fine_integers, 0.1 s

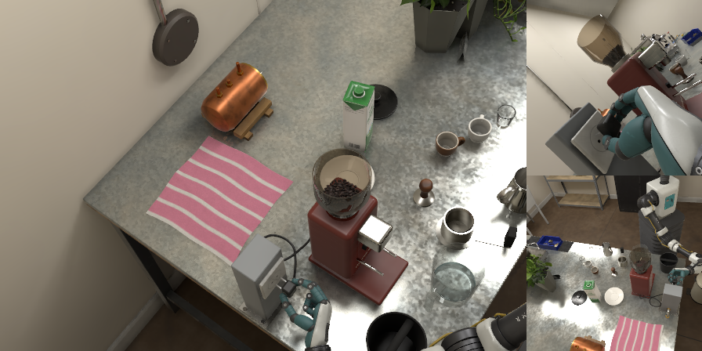R 589 -331 200, 59 -81 2, -79 -56 25, 26, tips 14 25 124, 23 68 125, 6 64 125, -10 43 56, -22 42 51. Camera 570 232 1629, 3 -52 -85, -99 13 -11
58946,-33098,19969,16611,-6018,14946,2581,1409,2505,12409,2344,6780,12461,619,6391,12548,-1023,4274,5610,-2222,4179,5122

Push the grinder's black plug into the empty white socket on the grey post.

58831,-33507,18833,16758,-6194,14730,1135,1913,5214,11501,2194,5545,12095,555,5068,12023,-1055,4219,5583,-2185,4185,5121
